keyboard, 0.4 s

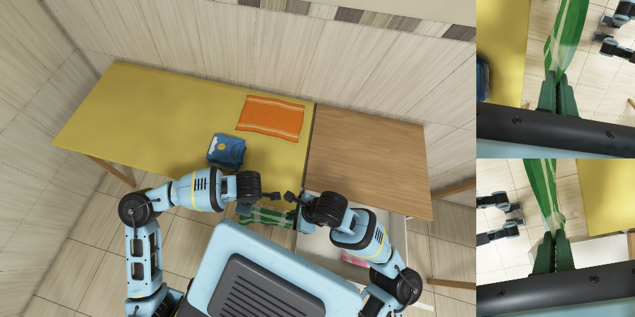R 175 746 132, -28 96 8, 28 0 96, 4. L 25 749 172, 0 100 -1, -28 -1 -96, 3. Base. Camera 1787, 0 90 43, 100 1 0

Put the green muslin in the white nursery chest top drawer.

R> x4 L> x2 B -1 -70 0.0
